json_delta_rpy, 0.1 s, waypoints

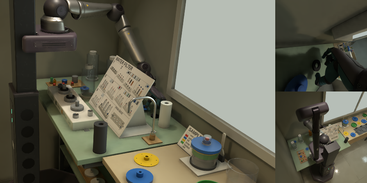R 507 -278 23, -27 -20 -94, 60 -80 0, 38, tips 15 10 114, 15 83 115, 6 43 74, -10 40 66, -22 39 59. Base. Camera -364 -1664 744, 45 82 -35, 89 -45 8

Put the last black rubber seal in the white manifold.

{"arm": {"position": {"x": 1.8, "y": -0.9, "z": -10.0}, "thumb": {"thumb_x": -0.1, "thumb_y": 0.6, "thumb_z": -0.9}, "middle": {"middle_x": 0.0, "middle_y": 0.1, "middle_z": -0.5}, "ring": {"ring_x": 0.0, "ring_y": 0.0, "ring_z": -0.5}, "little": {"little_x": 0.2, "little_y": 0.0, "little_z": 0.0}}, "base": {"forward": 0.2, "left": 0.9, "turn_left": 0.0}}
